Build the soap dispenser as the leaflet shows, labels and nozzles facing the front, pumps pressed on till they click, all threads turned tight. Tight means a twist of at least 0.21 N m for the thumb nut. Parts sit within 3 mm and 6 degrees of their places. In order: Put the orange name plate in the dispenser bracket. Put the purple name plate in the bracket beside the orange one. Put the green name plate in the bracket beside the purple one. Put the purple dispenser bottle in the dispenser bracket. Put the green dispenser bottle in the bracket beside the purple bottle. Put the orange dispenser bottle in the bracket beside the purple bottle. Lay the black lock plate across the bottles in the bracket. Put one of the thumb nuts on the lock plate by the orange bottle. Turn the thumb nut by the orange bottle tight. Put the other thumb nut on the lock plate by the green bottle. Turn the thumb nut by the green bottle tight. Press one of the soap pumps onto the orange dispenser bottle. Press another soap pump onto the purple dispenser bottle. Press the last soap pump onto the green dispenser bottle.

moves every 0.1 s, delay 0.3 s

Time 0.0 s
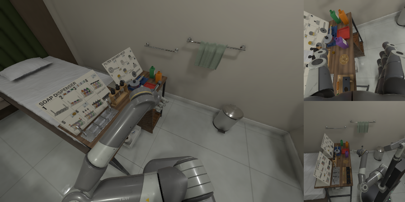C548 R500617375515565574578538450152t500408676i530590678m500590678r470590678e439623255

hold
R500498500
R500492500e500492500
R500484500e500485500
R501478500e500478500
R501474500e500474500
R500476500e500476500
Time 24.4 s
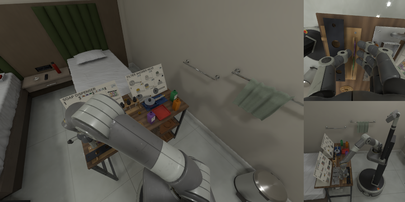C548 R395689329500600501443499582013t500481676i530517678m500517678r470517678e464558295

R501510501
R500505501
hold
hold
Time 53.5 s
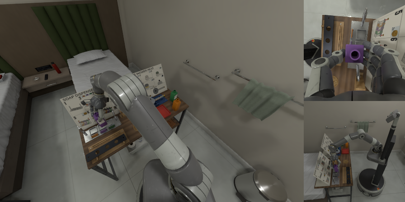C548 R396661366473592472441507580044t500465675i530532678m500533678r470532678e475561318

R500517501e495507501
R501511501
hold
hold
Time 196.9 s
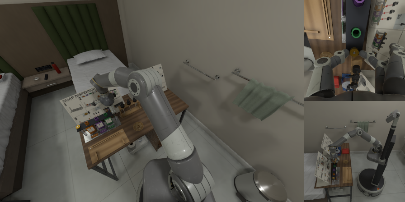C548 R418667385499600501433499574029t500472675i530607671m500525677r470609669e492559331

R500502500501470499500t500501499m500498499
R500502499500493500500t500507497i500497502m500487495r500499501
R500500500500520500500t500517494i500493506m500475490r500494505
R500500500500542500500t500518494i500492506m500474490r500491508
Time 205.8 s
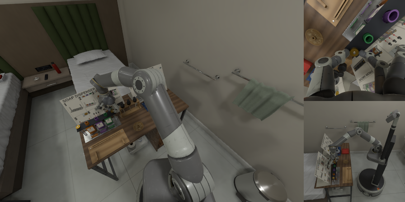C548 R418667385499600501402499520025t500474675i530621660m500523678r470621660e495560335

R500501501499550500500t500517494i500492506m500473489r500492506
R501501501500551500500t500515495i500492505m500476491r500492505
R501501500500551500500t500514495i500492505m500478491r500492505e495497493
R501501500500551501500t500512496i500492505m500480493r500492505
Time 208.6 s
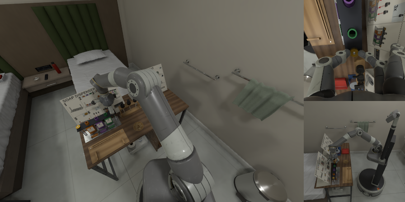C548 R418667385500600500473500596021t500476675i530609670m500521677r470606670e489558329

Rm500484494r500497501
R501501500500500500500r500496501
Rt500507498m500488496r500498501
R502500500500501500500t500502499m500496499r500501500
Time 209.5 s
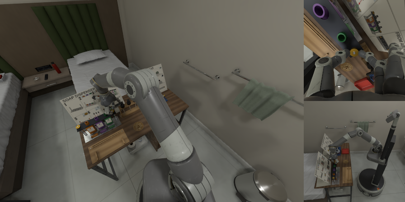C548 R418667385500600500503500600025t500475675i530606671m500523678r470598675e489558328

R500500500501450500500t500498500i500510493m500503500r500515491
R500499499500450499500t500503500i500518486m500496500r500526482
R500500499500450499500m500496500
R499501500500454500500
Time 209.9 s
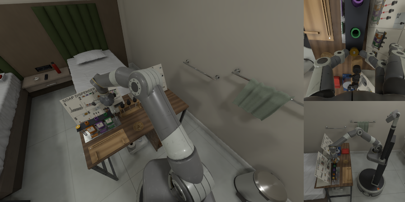C548 R418667385499600501435499576031t500471675i530607671m500526678r470600674e492559331

R500502500500471500500t500501500
R501503500500493500500t500507498i500499501m500488496r500497502
R500502500500520500500t500514495i500494505m500477491r500493506
R500501500500541500500t500518493i500492506m500472487r500492506
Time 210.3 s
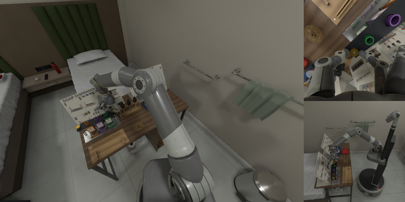C548 R418667385499600500401499515026t500474675i530624658m500523678r470624658e495560335

R501501500500549500500t500516494i500492506m500474489r500492506
R501500500500550500500i500492506r500492506e495497494
R501500500499551501500i500492505m500475490r500492505
R501500500499550501500i500492505m500476491r500492505
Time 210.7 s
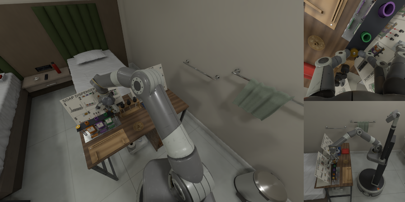C548 R418667385500600501419499558021t500476674i530616664m500521677r470616664e493559333

R502500500500550500500t500515495i500492505r500492505
R501500500500546500500t500511496m500482493r500495503
R501499500500529500500t500504499i500501500m500493498r500501499
R501499500500507500500t500499500i500504497m500501500r500505497
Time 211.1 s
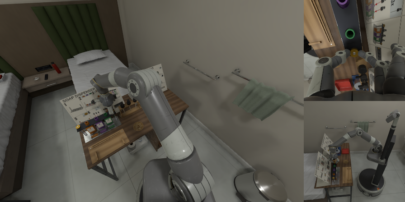C548 R418667385499600500474500596021t500476674i530608669m500521677r470608669e491559331

R501498500500480500500t500498500m500502500
R501498500500459500500t500497500m500502500
R500499500501451500500i500502499
R499500500501450500500t500499500
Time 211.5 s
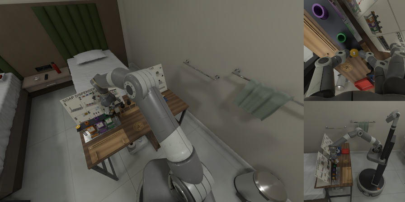C548 R418667385499600500496500600025t500475675i530608669m500523678r470609669e490558329

R500500500500450499500t500499500i500506496m500503500r500506496
R500500500500450499500t500502501i500514489m500498501r500515489
R500500500500451500500t500503501
R500501499500454500500
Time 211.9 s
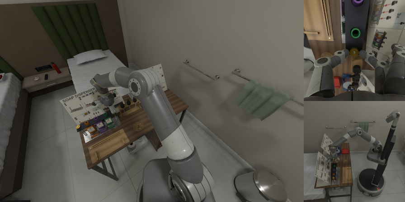C548 R418667385500600501428499569029t500473675i530611667m500525677r470610668e493559332

R500502499500471500500t500504499i500502498m500493498r500502498
R500502500500493500500t500509497i500496504m500484494r500494505
R500501500500520500500t500511496i500493506m500482493r500493506e499501500
R500501500500541500500t500509497i500492506m500485495r500492506
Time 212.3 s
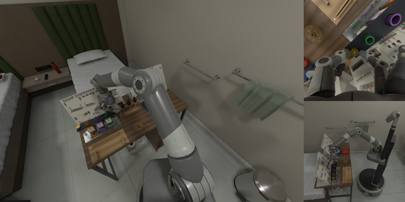C548 R418667385499600501401499515026t500474676i530623658m500524679r470624658e495560335

R501500501500549500500t500510497i500492506m500485495r500492506
R501500501500550500500i500492506r500492506
R501500500500550501500i500492505r500492505
R500500499500550501500t500509497i500492505m500486495r500492505
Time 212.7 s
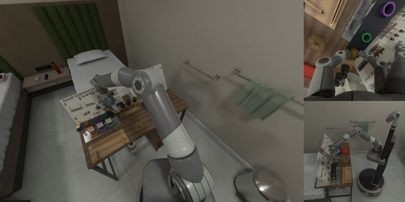C548 R418667385500600501414499550023t500475675i530616664m500522678r470616664e494560334

R501500500499551500500t500507498i500492505m500488496r500492505
R501500500499547500500t500505498i500495503m500491497r500495503
R500499500500529500500t500502499i500501500m500496499r500501500
R498498500501507501500t500500499i500505497m500501500r500505497
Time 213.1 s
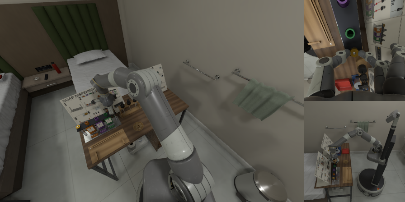C548 R418667385499600501473499596022t500476675i530607670m500521678r470606670e491558330

R497498500501480500500t500499500m500503500
R498498500500458500500t500498500i500502498m500504500
R498499500500449500500t500497500m500504500r500501499
R500500500500449500500t500501500i500516488m500498500r500517487
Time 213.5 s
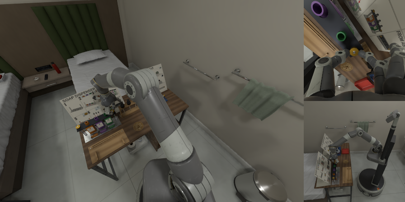C548 R419667385500600501504499600025t500474675i530607670m500522678r470607671e489557328

R500500500500449500500t500504500i500517488m500496500
R500500500500450500500e510505511
R500501500500465500500t500501500m500501500r500504496
R500503500500485500500t500504498i500499501m500491497r500499500
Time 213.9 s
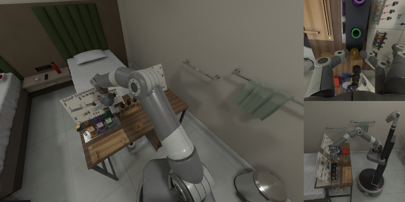C548 R418667385499600500426499568027t500474675i530620661m500524678r470621661e493559332

Rt500512496i500496504m500480492r500496504
Rt500519492i500492507m500470486r500492506
R500501500500511500500i500491507m500471487
R500501500500524500500t500519493i500492507r500492506
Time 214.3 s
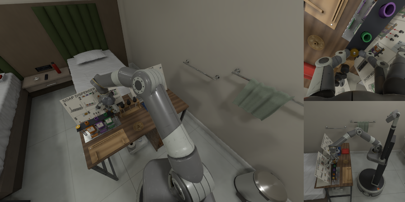C548 R418667385499600500409499540023t500476675i530624658m500522677r470623658e495560335

R500500500500532500500i500492506r500492505
R501500500500535500500i500492505r500492505
R501501500500536500500i500492505r500492505
R501501500500536500500i500494504r500492505
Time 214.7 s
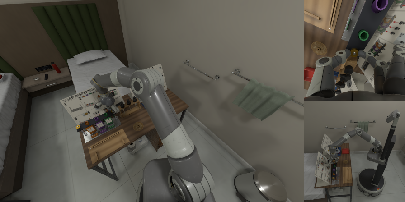C548 R418668385499600500420499561021t500477675i530614666m500521677r470615665e494560334

R501501500500536500500i500493504m500470487r500492504
R497500499500534501500r500492504
R496500499500531501500i500497501m500472488r500493504
R496500499500527500500i500497501
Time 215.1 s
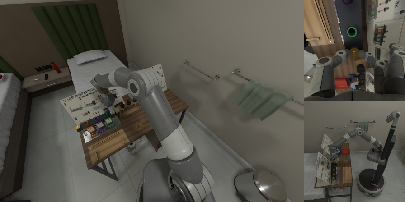C548 R418668385500600500463500593020t500477675i530606671m500520677r470605671e491559331

R498500500500518500500i500497501r500496503
R499500500500508500500i500495502
hold
hold
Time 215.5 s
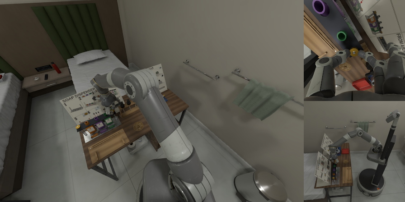C548 R418668385500600500508500600021t500476675i530599674m500520677r470597675e489558328

Rt500513496m500481493
Rt500503499i500501500m500495499
Rt500499500m500501500r500501500
R499501500t500498500m500502500
R499501500t500497500m500503500
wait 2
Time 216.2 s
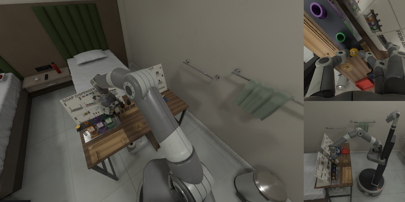C548 R418667385500600500510500600024t500475676i530597675m500522678r470595677e488558328

Rt500498500
hold
Rt500498500
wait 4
R500501500
hold
hold
R500491500500500501500
R502480501500501502500t500498501i500527481r500528480
R511472504501504504500t500500501i500521487m500501501r500524484
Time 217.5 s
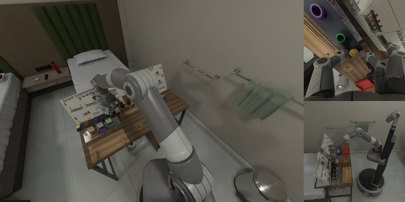C548 R418668385500600500510500600030t500472675i530597675m500525678r470596677e488558328

R520471508501508507500m500501500r500519487e529476494
R529473514502510510500i500509493m500501500r500510492e537474494
R535478517502512511500i500507494
R536483516502513512500
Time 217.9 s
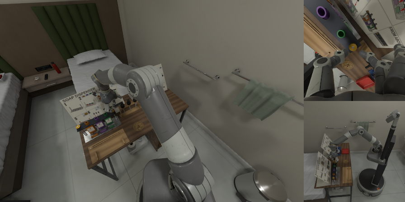C548 R421659386495600502514499599031t500471676i530617663m500525678r470617663e492553326

R535487516503513512500
R535490517504513511500
R535492517505512511500
R535494518505512511500
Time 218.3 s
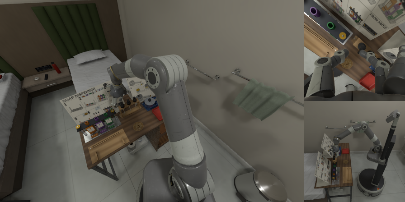C548 R435650394479597508532500595031t500471676i530624657m500526678r470624657e508542322

R536496519506513511500
R536499521506512510500
R534503522506511509500
R528510521506510508500
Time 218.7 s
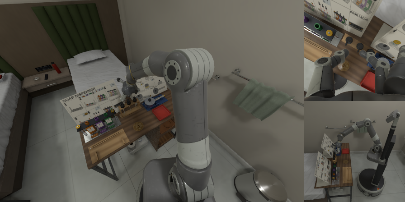C548 R450647402465592520550500587031t500471676i530625657m500526678r470624657e521536317

R519515518505508506500
R507516513503505504500
R499515508
R497510503
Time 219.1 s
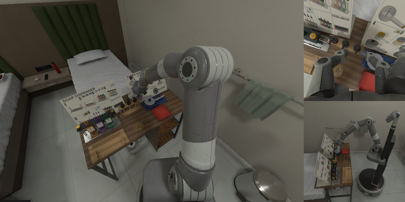C548 R464649411458584534563500577031t500471676i530625657m500526678r470624657e531534316

hold
hold
hold
R497506502500501500500t500501500
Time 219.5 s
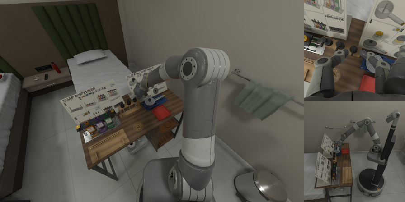C548 R464654415457583537566500576031t500471676i530625657m500526678r470624657e533537321

R494513504t500504499i500498502m500495499r500499501
R493516505t500502500i500500501m500498500r500501500
R494516506t500505498i500498502m500493498r500498502
R495514505t500501500i500500499m500501500r500500499
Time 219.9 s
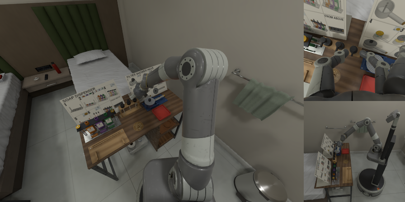C547 R463656415458583537566500575031t500472676i530625657m500526678r470624657e532538322

R496511504501501500500t500499500
R498506501t500499501i500504497m500503501r500504496
Ri500503497r500503497
R500500500i500504496r500503497
